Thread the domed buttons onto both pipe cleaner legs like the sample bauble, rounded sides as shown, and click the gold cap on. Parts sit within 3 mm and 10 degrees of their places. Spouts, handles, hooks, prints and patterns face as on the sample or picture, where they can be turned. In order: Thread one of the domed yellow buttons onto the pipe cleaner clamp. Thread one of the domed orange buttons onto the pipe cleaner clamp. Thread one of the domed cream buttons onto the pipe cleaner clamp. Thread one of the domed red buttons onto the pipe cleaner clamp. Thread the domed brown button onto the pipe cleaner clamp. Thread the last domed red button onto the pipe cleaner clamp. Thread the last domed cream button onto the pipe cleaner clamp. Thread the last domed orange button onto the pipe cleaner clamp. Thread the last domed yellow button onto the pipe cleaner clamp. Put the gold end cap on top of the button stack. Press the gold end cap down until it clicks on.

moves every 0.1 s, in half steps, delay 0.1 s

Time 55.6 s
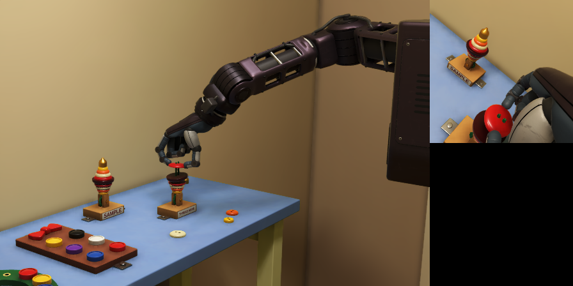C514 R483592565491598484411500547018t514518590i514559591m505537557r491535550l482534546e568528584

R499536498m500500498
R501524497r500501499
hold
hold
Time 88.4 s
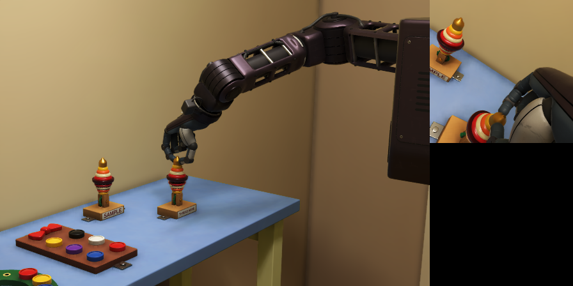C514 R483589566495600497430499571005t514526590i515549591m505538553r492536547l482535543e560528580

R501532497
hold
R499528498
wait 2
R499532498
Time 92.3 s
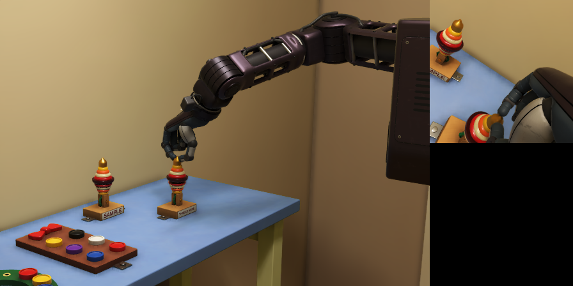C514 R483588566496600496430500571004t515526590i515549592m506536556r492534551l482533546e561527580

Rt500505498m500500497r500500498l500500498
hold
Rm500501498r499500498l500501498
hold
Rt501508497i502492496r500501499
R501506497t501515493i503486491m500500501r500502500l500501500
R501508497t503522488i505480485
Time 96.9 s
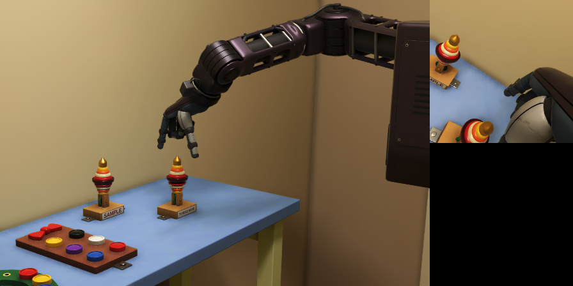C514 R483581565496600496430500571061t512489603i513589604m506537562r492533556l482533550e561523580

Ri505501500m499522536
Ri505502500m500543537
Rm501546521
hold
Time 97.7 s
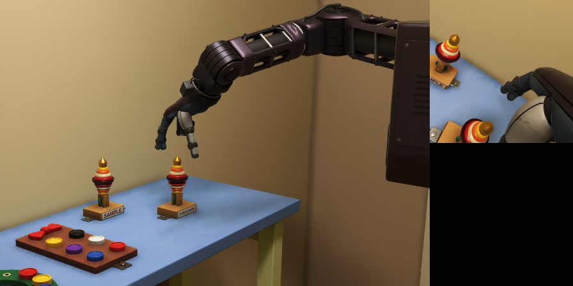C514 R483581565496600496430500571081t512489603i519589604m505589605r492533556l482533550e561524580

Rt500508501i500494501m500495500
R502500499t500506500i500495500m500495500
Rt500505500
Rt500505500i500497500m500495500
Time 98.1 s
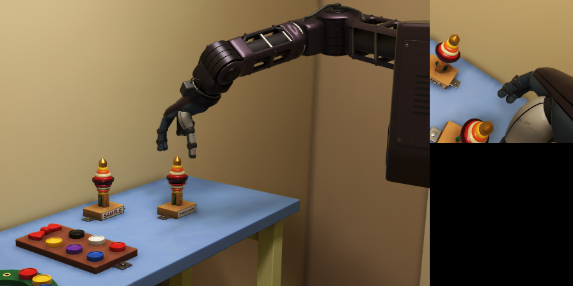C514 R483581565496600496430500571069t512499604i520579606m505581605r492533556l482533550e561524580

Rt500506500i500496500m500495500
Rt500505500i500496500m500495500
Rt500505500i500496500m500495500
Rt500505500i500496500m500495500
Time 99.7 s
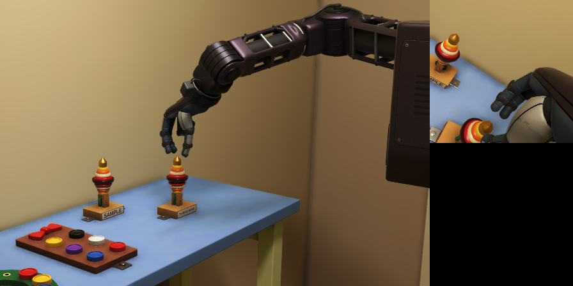C514 R483581565496600496430500571025t512519604i520556606m505557605r492533556l482533550e561524580

Rt500505500i500494500m500495500
Rt500505500i500494500m500495500
Rt500505500i500494500m500495500
Rt500505500i500493500m500494500
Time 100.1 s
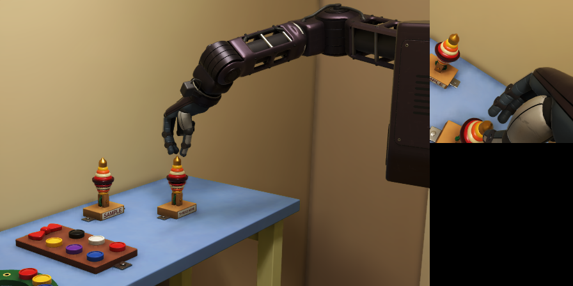C514 R483581565496600496430500571013t513525605i520549606m505550606r492533556l482533550e561524580

Rt500505500m500494500
Rt500505500m500495500
Rt500505500
Rt500505500
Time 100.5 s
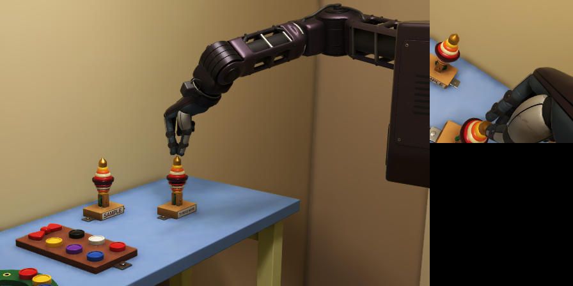C514 R483581565496600496430500571000t513531605i520542606m505543606r492533556l482533550e561524580

Rt500504500i500499500
Rt501510496i498494498m500494497r500500499l500500499
R501500497t502518492i497491496m499491495r500500498l500500498
Rt502519491i497491496m499490494r500500497l501500498
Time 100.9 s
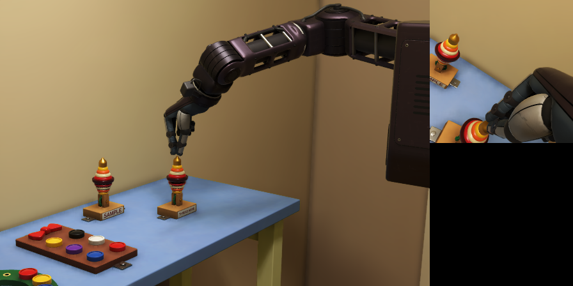C514 R483581565496600496430500571000t513535605i520541605m505542605r492533555l482533550e561524580

R502500499t502517492m499492495l501501498
Rt502507497i499496498m501497498r500500498l501500498
Rt501500500i501499500m502501501r500500498l500500498
R501500497r500500498l500500498
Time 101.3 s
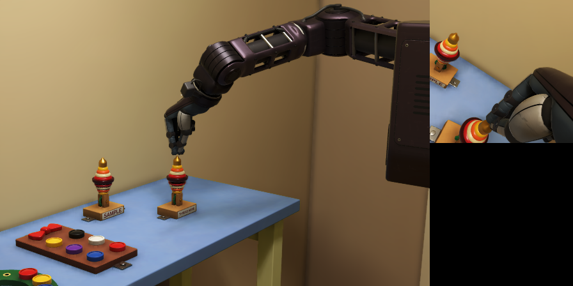C514 R483582565496600496430500571000t512538603i519542605m503539604r492533552l483533547e561524580

Rt500501499
Rr499501499l500501499
Rm500499499l500501500
hold
Rl500500501
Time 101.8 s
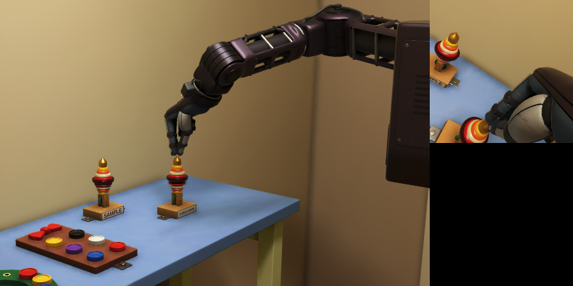C514 R483582565496600496430500571000t513535603i521542605m505541605r491534550l482534546e561524580

Rr500501501
R501502497t499500500i499500500m500501500r500500501l500500501
Rt499497500i501504500m500505500r500500503l500500501e500496500
R502504499t499495501i500506500m500507501r500499504l500500501
R499504498i501507501m500506501r500500504l500500501
Ri500507501r500500502l500500501
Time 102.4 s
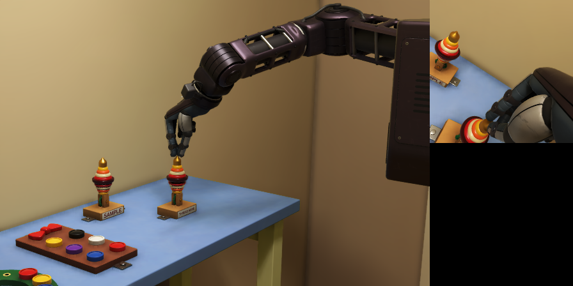C514 R483583565496600496430500571001t512532604i520545606m505546605r492534554l482534547e561523580

R499502498t501499501i499502500r500500501l500500501
Ri499499499l500500501
R501500497t501500500l500500501
Rl501499502
Rl501500501
Rl500500501
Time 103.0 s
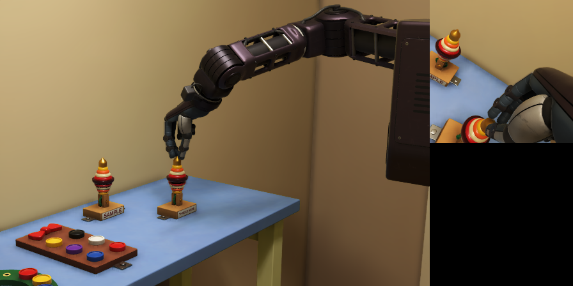C514 R483583565496600496430500571005t513531604i520548606m505548606r492534556l482533549e561524580

R501502497l500499501
R501506497
R499506498
R499506498
R501508497i500501500m501500500
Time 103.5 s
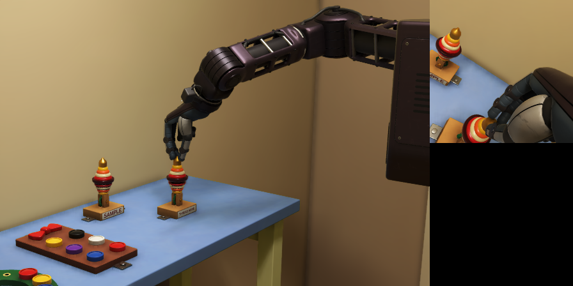C514 R483584565496600496430500571005t513530604i520547605m505548606r492534556l482533550e561525580

R501508497
hold
Rm500499499
Rt500501500
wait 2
R501508497t501508498i499496499m500496499r500500499l500500499
R499510498r500500498l500501498
R501514497m500496498
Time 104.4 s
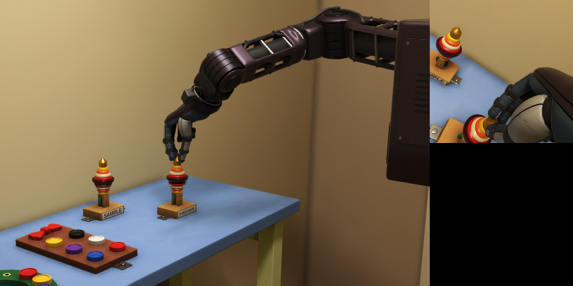C514 R483585565496600496430500571006t513530605i520548605m505549605r492534555l482533550e561525580

R501516497i500498499
R501520497
R499524498
R499526498t501509497i499496499m499495498r500501499l501500499
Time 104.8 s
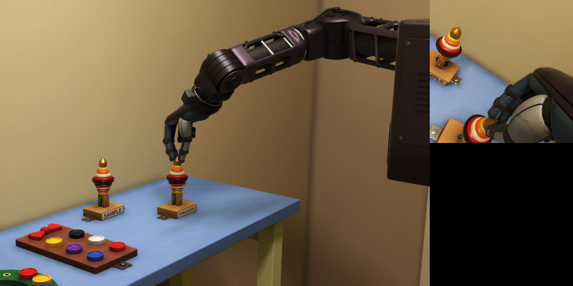C514 R483585565495600497430499571006t512530605i520548605m506549605r492534554l482533548e561526580

R501528497
R501532497
R500532500t502511496r500500499
R500532500t502512496i498494498m500494498l500500499
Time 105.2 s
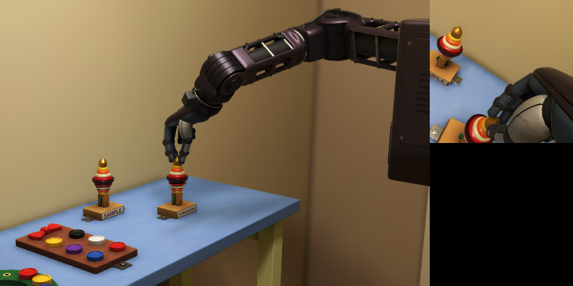C514 R483586565495600497430498571006t512530604i520548605m505549605r492534553l482534548e561526580

hold
Rt502514496m500493498r500500499
Rt502515495i499493497
Rt503516494i499492497m500492497
R500534500
R502538499
R502540499
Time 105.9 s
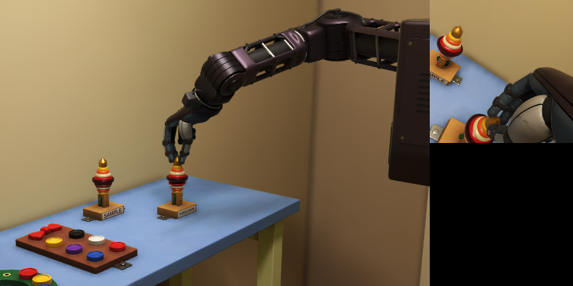C514 R483586565495600497430498571005t512531604i521548605m504549605r492534552l482534547e561526580

R500542500
Rt502518493i497491497m500491496r500501499l500500499
R501532497t502520493
Rt502522492i497491497m500492499
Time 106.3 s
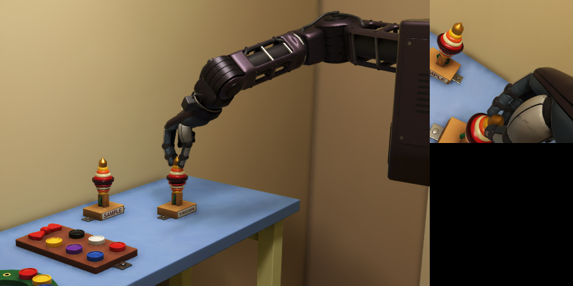C514 R483588565495600497430498571006t513529604i521548605m504547602r492535551l482534546e560527580

Rt502523491i497490496m500491498
Rt502524490i497489496r500500499
R501522497
R501514497t502526489i497488495m500490497l500501499
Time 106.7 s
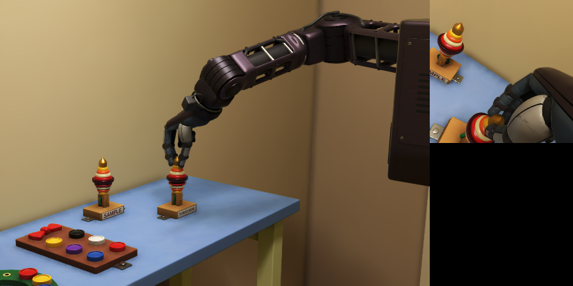C514 R483587565495600497430499571006t513530604i520548605m504548603r492535550l482534546e560527580

R501508497t503527488i497487495m500489497
R502504499e497492497
R500500500t503528487i497486494m501487495r500500499e497492497
R500498500t502529486i497484493m501487494
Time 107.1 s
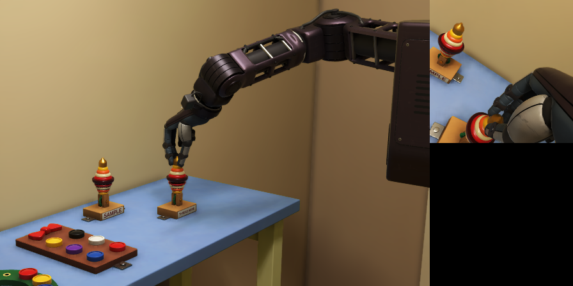C514 R483587565496600497430500571005t514530604i520549606m503547604r492535550l482535545e560526580

Rt501530485m500487493
Rt501531484m498485492r500501499l500500499
Rt502532483i495484493m499485491
Rt502533482m499484490
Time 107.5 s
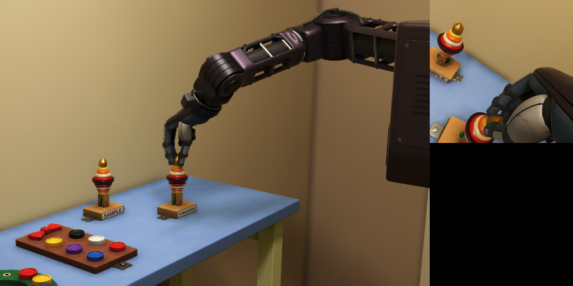C514 R483587565496600496430500571006t515530605i522548605m506548605r492535549l482535544e561526580

hold
R500496500t502534481i497481491m501484491
R500492500
Rt501535479i497479490m501484490r500500499
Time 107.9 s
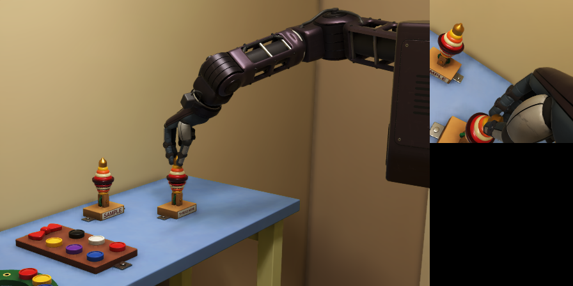C514 R483586565496600496430500571004t516531604i518550606m503546604r492536548l482535544e561526580

hold
R501498497t497534479i496477488m501484490l500501499
hold
Rt493530482m500483489
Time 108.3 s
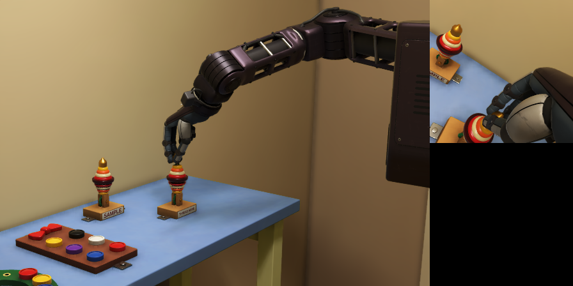C514 R483586565496600496430500571000t521536603i523549606m504545604r492536547l481535543e561525580

hold
R500500496
hold
Rt492530481i493479489m500482487
